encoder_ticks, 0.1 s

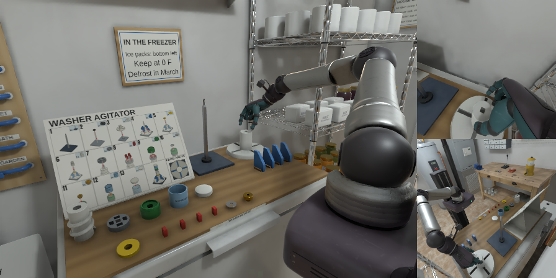R joints 72 64 61 65 -19 46 -16, 618 -323 143, 8 42 -90, 98 -18 0, 45, tips 15 6 124, 15 87 125, 6 43 74, -9 40 66, -22 39 60. Torso joints 682. Base. Camera -32 487 432, 71 -63 -33, -67 -74 -4
2863,2782,2745,2785,1837,2572,1861,45,15,6,124,15,87,125,6,43,74,-9,40,66,-22,39,60,682,0,0,2048

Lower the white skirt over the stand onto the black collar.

2863,2781,2744,2786,1836,2572,1862,45,15,5,124,15,89,125,6,43,76,-10,40,66,-22,39,60,682,0,0,2048
